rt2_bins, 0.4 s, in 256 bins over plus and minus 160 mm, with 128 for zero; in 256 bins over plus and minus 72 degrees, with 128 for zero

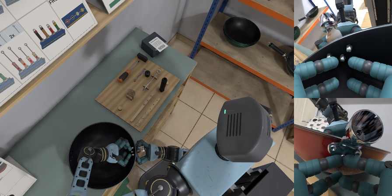R 291 189 50, 56 80 22, 75 -60 29, 0, tips 19 -7 109, 19 8 109, -19 1 108, -19 -8 121. L 296 193 54, -31 -81 -50, -68 55 -48, 13, tips 19 15 110, 19 -14 109, -19 -14 109, -19 14 109. Base. Camera 105 348 1090, 32 -34 -88, -60 -80 9

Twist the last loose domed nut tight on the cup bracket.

0 128 128 128 128 128 128 255 128 128 128 128 128 128 128 128 128 128 128 128 121 131 128 157 166 145 226 128 128 128 128 128 128 128 128 128 128 128 128 128 128 128
